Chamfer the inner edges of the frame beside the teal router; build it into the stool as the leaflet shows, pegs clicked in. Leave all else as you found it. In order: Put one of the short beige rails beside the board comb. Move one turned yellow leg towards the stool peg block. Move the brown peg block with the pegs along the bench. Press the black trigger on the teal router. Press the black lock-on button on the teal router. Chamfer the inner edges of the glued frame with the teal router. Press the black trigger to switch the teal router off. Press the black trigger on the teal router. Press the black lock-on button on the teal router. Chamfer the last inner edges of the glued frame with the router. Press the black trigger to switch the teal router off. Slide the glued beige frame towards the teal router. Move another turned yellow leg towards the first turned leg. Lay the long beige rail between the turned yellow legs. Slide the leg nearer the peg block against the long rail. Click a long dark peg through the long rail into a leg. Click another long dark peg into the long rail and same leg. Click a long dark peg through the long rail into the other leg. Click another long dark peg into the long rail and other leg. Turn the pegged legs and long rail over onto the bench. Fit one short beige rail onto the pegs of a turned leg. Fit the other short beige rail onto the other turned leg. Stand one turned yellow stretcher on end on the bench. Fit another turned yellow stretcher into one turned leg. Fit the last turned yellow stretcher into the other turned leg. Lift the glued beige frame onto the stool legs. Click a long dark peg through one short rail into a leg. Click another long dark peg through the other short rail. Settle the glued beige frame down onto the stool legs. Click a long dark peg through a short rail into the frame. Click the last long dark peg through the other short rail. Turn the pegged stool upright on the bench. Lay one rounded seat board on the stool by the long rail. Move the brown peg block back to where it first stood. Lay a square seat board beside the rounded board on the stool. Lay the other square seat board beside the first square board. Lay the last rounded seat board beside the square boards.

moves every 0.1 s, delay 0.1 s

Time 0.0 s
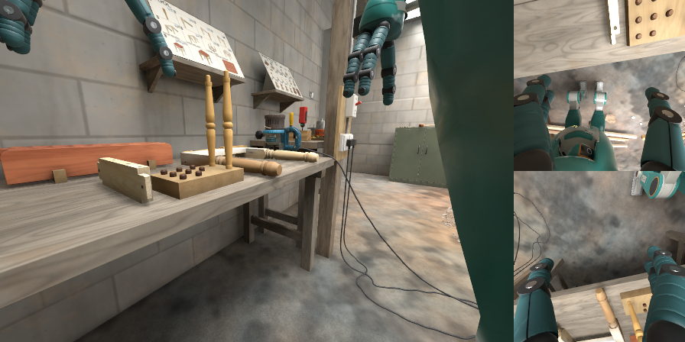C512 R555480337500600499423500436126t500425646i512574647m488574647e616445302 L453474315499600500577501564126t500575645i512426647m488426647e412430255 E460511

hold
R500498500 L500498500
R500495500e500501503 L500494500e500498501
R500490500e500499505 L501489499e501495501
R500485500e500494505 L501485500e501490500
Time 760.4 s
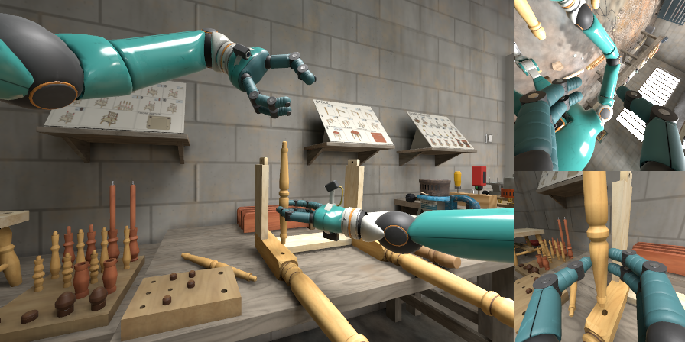C500 R516522373424494565565498576020t500482645i512519646m488518646e612510284 L513465331574557464565425514048t500533645i512468646m488468646e434469299 E493500

hold
hold
hold
hold
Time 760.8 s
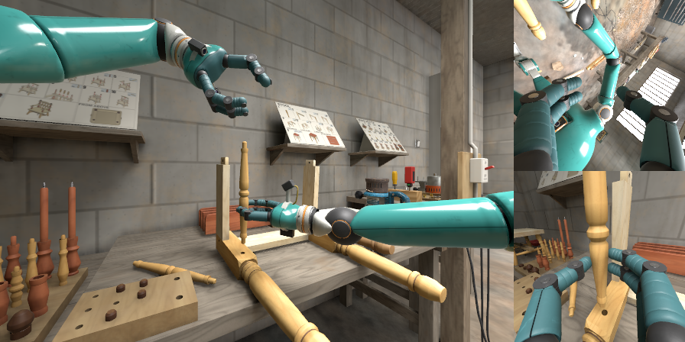C500 R496522374416494554554498584020t500482645i512519646m488518646e603510298 L499465332578557475562425523048t500533645i512468646m488468646e425469289 E485500

hold
Rt500507498i500493498
R500501500
R500505501
R499510502
R499513503501501500500
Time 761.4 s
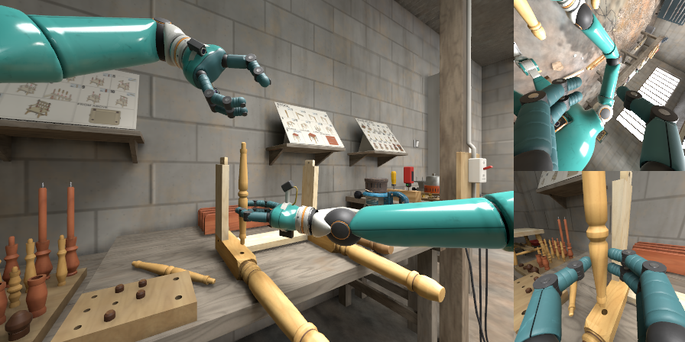C500 R496523374416494554554498584020t500481645i512519646m488518646e603510299 L499465332578557475562425523048t500533645i512468646m488468646e425469289 E485500

R499513503
R500508502500500500500
R500502501
hold
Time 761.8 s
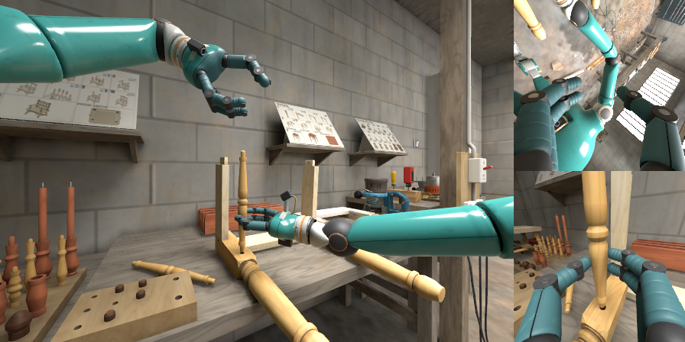C500 R495527375416493554555497584020t500481645i512519646m488518646e601511299 L499465332578557475562425523048t500533645i512468646m488468646e425469289 E485500

hold
hold
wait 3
R500502500
R500503501
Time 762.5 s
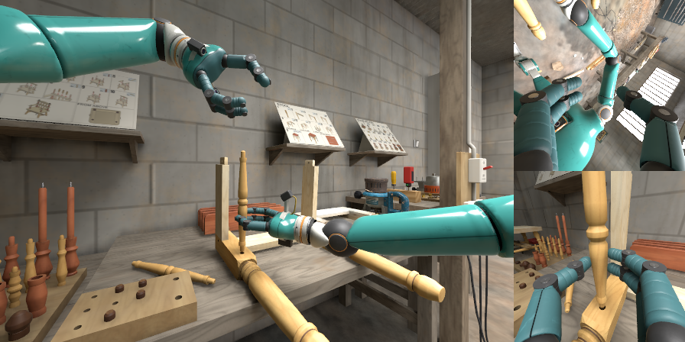C500 R495528375416493554554497584020t500481645i512519646m488518646e601511300 L499465332578557475562425523048t500533645i512468646m488468646e425469289 E485500

R499503501
R499504500
R500504500
R500503500
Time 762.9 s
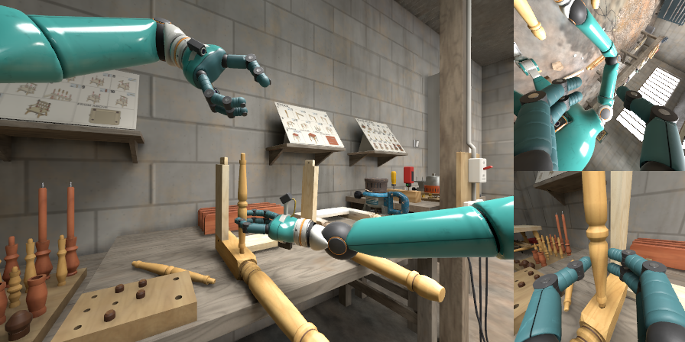C500 R495529376416493554554497584020t500481645i512519646m488518646e600511300 L499465332578557475562425523048t500533645i512468646m488468646e425469289 E485500

R500502500
hold
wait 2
R500501500
R500503500
